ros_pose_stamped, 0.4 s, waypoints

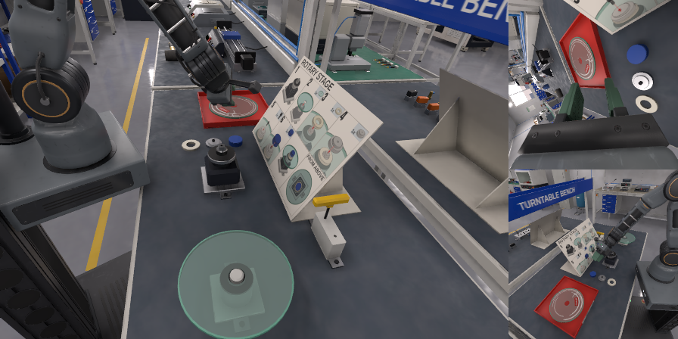R 461 -35 173, 59 43 -68, -41 -57 -71, 37. Base. Camera 51 -678 511, 50 60 -63, 80 -60 6
pose: {position: {x: 0.4615, y: -0.0351, z: 0.1733}, orientation: {x: -0.859, y: 0.322, z: -0.220, w: 0.332}}
gripper: {position: 0.0367}
base: {forward: 0.0000, left: 0.0000, turn_left: 0.000}

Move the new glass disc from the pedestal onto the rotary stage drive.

pose: {position: {x: 0.3873, y: -0.1683, z: 0.1779}, orientation: {x: -0.778, y: 0.397, z: -0.315, w: 0.372}}
